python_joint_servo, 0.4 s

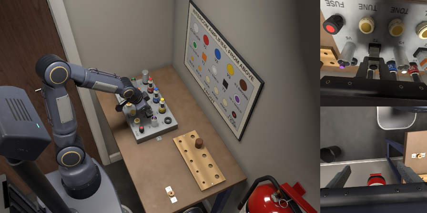R joints -19 -7 -18 107 -22 80 4, 330 -300 222, 0 0 -100, -3 100 0, 110. L joints -2 8 -20 120 -20 22 -4, 440 330 95, 44 1 -90, -3 100 0, 23. Torso joints 496. Camera 166 -464 1224, 23 56 -80, 92 -39 0
right.servo_j([-0.339, -0.124, -0.319, 1.876, -0.391, 1.399, 0.064])
right.gripper.move(0.110)
left.servo_j([-0.043, 0.139, -0.351, 2.093, -0.346, 0.390, -0.061])
left.gripper.move(0.023)
torso.move(0.496)

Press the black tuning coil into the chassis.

left.servo_j([-0.035, 0.161, -0.353, 2.102, -0.344, 0.357, -0.063])
left.gripper.move(0.000)
